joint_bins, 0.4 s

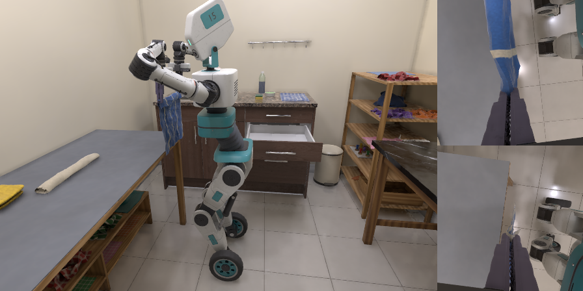R joints 136 47 -96 122 -52 96 166, 309 -170 1105, 7 0 -100, -100 0 -7, 3. L joints 126 44 -83 122 125 -101 -7, 307 152 1104, 7 0 -100, -100 -1 -7, 3. Torso joints 326. Base. Camera -221 1416 1351, 17 -92 -35, -99 -17 -2

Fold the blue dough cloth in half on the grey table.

128 128 128 128 128 128 128 11 128 128 128 128 128 128 128 11 128 128 128 128
